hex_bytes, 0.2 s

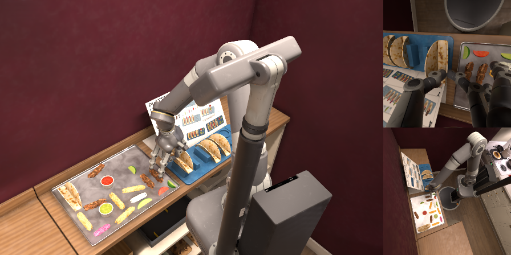R -15 1067 1009, 16 97 16, -72 22 -66, 0, tips 0 -13 176, 30 104 172, 0 9 178, -30 104 172. Base. Camera 2083, 4 67 75, 100 -5 0

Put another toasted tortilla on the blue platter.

82D5778A783C8017F4FFF800800800800800800800800800800800800800800800
